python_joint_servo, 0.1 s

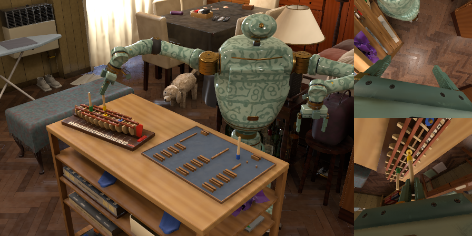R joints 80 122 -69 92 -130 91 -154, 204 -779 222, 10 -47 -88, 98 20 0, 10. L joints 98 60 -94 132 120 -105 105, 371 234 95, 0 0 -100, 0 100 0, 110. Torso joints 304. Base. Camera 1999 -391 1016, -88 -1 -47, 0 100 -1
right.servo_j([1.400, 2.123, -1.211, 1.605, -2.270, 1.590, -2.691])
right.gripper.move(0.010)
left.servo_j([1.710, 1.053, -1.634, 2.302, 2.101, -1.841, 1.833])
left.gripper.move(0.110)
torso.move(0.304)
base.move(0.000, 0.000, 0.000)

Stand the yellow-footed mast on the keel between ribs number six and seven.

right.servo_j([1.407, 2.121, -1.228, 1.604, -2.263, 1.580, -2.685])
right.gripper.move(0.000)
